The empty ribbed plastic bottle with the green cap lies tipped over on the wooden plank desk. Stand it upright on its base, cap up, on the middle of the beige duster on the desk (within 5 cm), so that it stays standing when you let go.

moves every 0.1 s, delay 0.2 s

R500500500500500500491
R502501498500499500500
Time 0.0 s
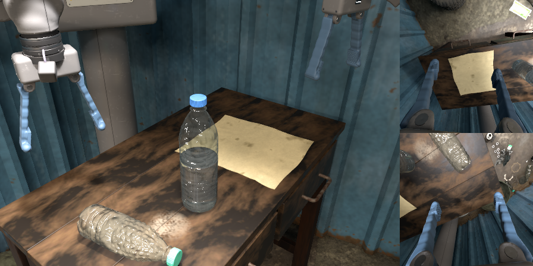C530 R432583394500600499416500445124e350521405 L572565431500600500416500446124e571515513

R504503496500497501500
R512507490499493502500
R521513482499490504500
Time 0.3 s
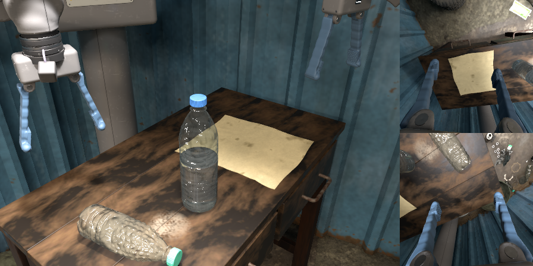C530 R432583394500600499416500445124e350521405 L572565431500600500416500446124e571515513

R531518474498487505500
R538521469498486506500
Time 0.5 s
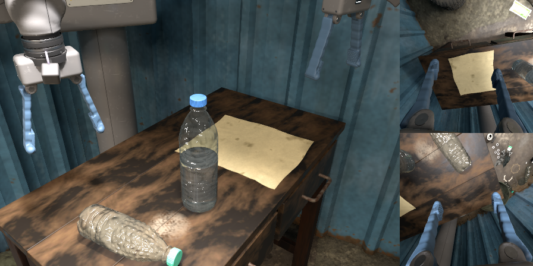C530 R434584393499600499418499443115e351522405 L572565431500600500416500446124e571515513

R543522467498485505500
R545522466498486505500
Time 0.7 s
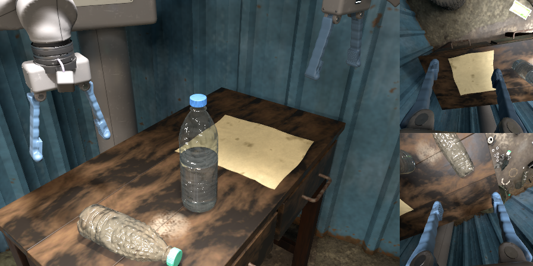C530 R438587389496600499422496437115e358523404 L572565431500600500416500446124e571515513

R546523466498486505500
R546523466498486505500
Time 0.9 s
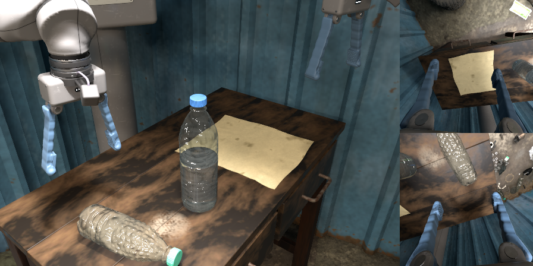C530 R445590383493600498428493431115e368525404 L572565431500600500416500446124e571515513

R543523468498486505500
R537523472498486505500
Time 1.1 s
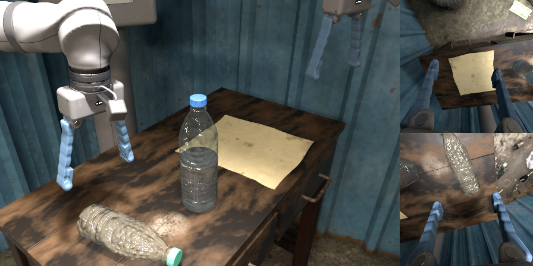C530 R452594378490599497434491426115e379528405 L572565431500600500416500446124e571515513

R526521480498487504500
R515515487498490503500
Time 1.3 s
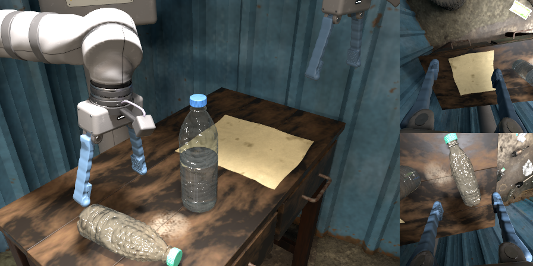C530 R459598372487599496440489421115e391530407 L572565431500600500416500446124e571515513

R506509493498494502500
hold
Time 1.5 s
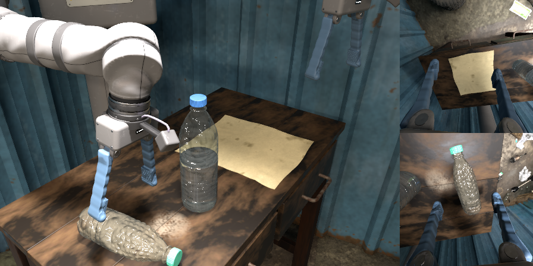C530 R464602368484599495447488416115e401531411 L572565431500600500416500446124e571515513

hold
hold
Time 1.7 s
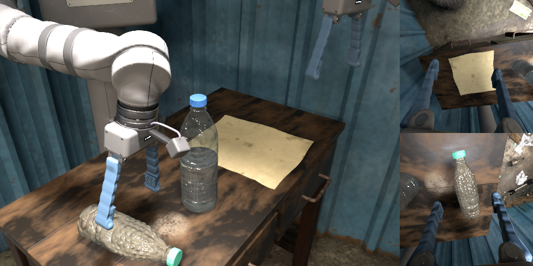C530 R466603367483598494451486414115e405532412 L572565431500600500416500446124e571515513

R500501500
R500507499
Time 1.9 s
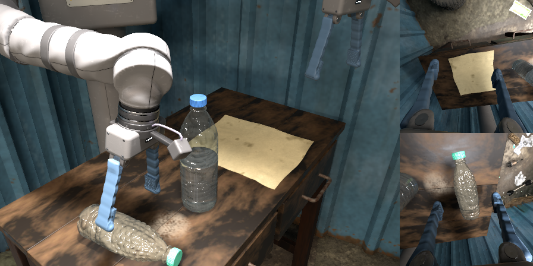C530 R466604367483598493451486414115e405532412 L572565431500600500416500446124e571515513

R500515498500499500500
R498528496
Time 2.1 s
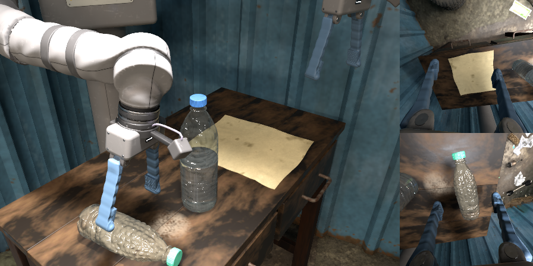C530 R466604367483598493451485414115e405532412 L572565431500600500416500446124e571515513

R497539496500499500491
R495542495
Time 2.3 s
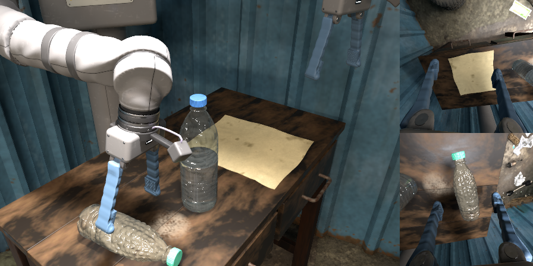C530 R466606366483598493451485414115e405533413 L572565431500600500416500446124e571515513

R495540496499500500472
R497530496
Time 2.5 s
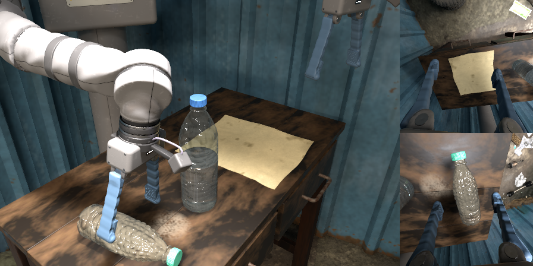C530 R466611366483598493452486413115e407535414 L572565431500600500416500446124e571515513

R498521497
R499511498
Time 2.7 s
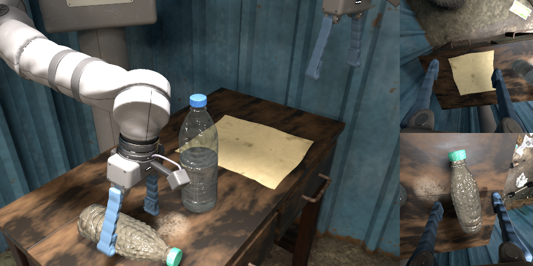C530 R465618365483598493452486413110e408539416 L572565431500600500416500446124e571515513

hold
hold
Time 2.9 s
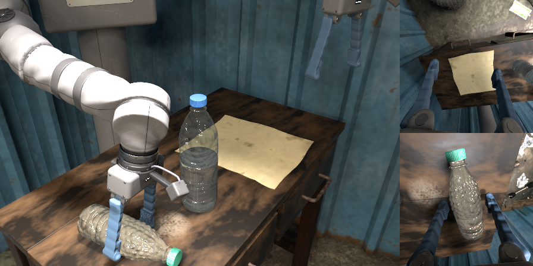C530 R464622365483598493452485414087e410540417 L572565431500600500416500446124e571515513

R500500500500500499474
hold
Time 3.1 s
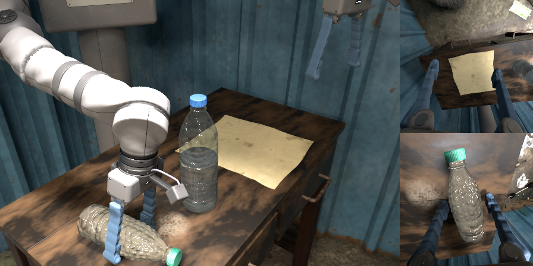C530 R464624364483598493452485413087e410541418 L572565431500600500416500446124e571515513

hold
R501500500500500500500
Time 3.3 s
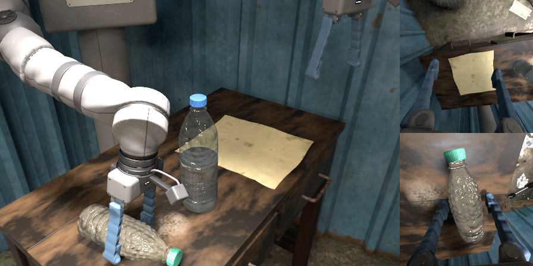C530 R464624364483598493452485413087e409541417 L572565431500600500416500446124e571515513

hold
R500500500
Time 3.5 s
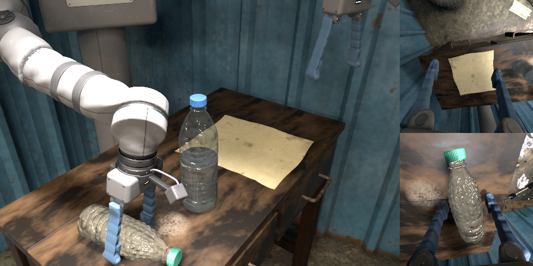C530 R464624364483598493452485413083e409541417 L572565431500600500416500446124e571515513

R500499500
R500494500
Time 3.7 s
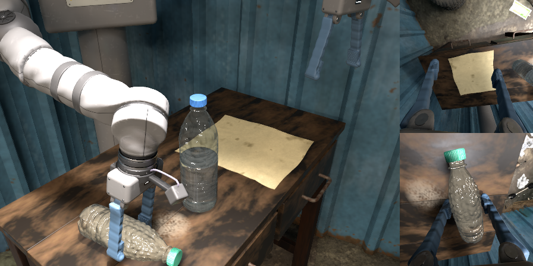C530 R464624364483598493452485413066e409541417 L572565431500600500416500446124e571515513

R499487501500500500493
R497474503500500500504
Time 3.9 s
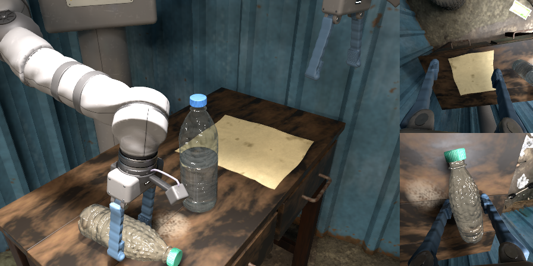C530 R464624364483598493452485413065e409541417 L572565431500600500416500446124e571515513

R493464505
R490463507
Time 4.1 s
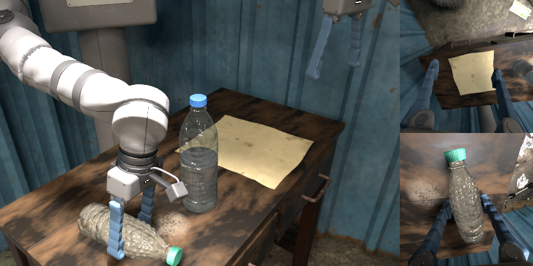C530 R464622365483598492452485413065e408540417 L572565431500600500416500446124e571515513

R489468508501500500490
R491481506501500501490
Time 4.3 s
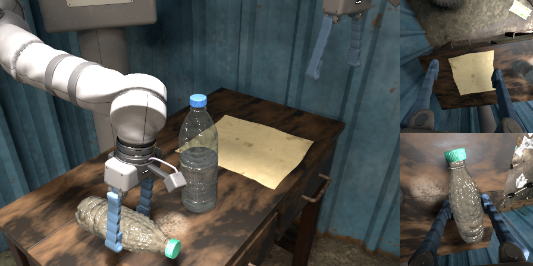C530 R463617365483598492452485414067e404539414 L572565431500600500416500446124e571515513

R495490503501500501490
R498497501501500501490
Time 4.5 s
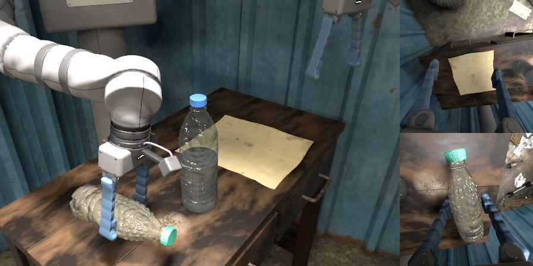C530 R462611367484598492452485414068e399537412 L572565431500600500416500446124e571515513

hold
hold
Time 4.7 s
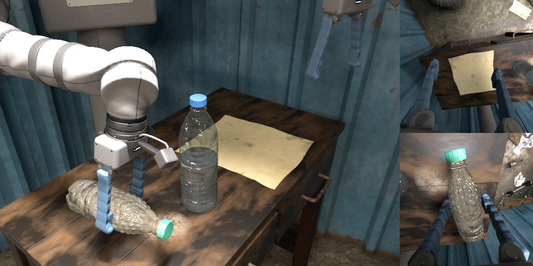C530 R461609367483598492452485413069e398536411 L572565431500600500416500446124e571515513

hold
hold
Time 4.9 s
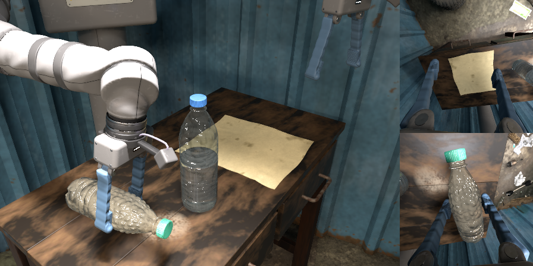C530 R460609367483598493452485413069e398536411 L572565431500600500416500446124e571515513

hold
hold
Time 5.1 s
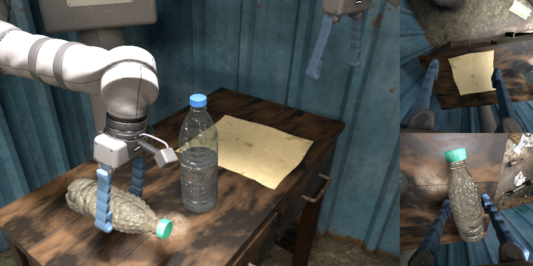C530 R460609367483598493452485413068e398536411 L572565431500600500416500446124e571515513

hold
R496497504500500498500
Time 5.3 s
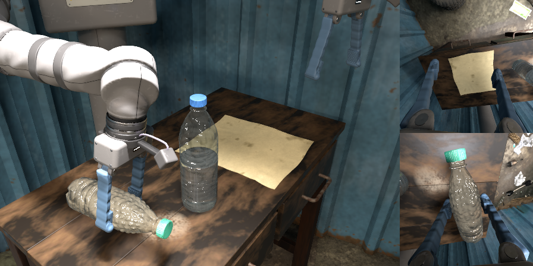C530 R460609367483598493452485413065e398536411 L572565431500600500416500446124e571515513

R490493509499500496500
R481486520499500492500
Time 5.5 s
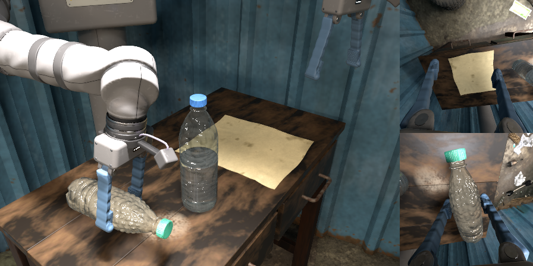C530 R460609367483598493452485413064e398536411 L572565431500600500416500446124e571515513

R473480531498500488500
R470475544498500484500
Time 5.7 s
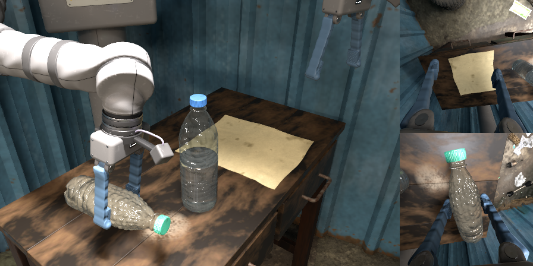C530 R459607369486599491452485413064e395536410 L572565431500600500416500446124e571515513

R472471554498499480500
R482471562498499478500
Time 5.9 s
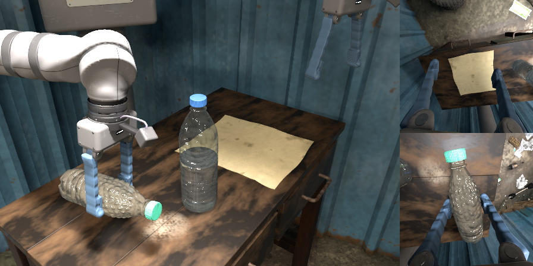C530 R455604374493599489451487414064e384537407 L572565431500600500416500446124e571515513

R492472565498498477500
R506474566498497476500
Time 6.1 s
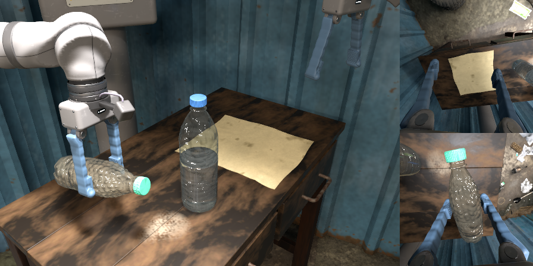C530 R450599383504599487450491414064e369537406 L572565431500600500416500446124e571515513

R517477566497496475500
R528480564496496475500
